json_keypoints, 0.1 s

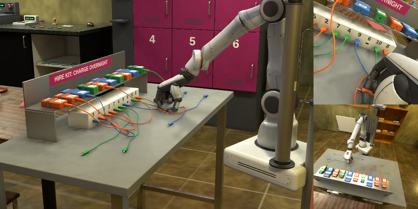R 560 128 817, -2 17 -98, 99 16 0, 0, tips 23 54 154, 27 79 157, 9 62 96, -14 58 85, -30 58 77. Base. Camera -797 1453 1401, 70 -66 -28, -68 -73 0
{"arm": {"points": [562.8, 107.4, 935.3, 550.1, 126.7, 817.2, 569.8, 129.9, 817.2], "thumb": [23.5, 53.7, 153.9], "index": [26.9, 78.9, 156.9], "middle": [9.2, 61.6, 95.5], "ring": [-13.5, 57.5, 85.1], "little": [-30.1, 57.5, 77.0]}, "base": [0.0, 0.0, 0.000]}

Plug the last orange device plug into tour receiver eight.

{"arm": {"points": [562.8, 107.1, 936.3, 550.0, 126.4, 818.2, 569.7, 129.6, 818.2], "thumb": [27.8, 78.7, 139.6], "index": [31.0, 54.0, 140.7], "middle": [9.2, 61.6, 91.5], "ring": [-14.6, 58.5, 81.1], "little": [-30.1, 58.5, 74.0]}}
